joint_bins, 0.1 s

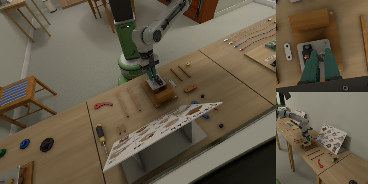R joints -80 82 111 126 -52 -71 108, 685 122 125, 32 10 -94, 31 -95 0, 15. Torso joints 498. Base. Camera 1143 68 648, -58 -6 -81, 11 98 -15

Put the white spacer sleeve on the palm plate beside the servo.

128 127 128 128 129 128 128 0 128 128 128 128
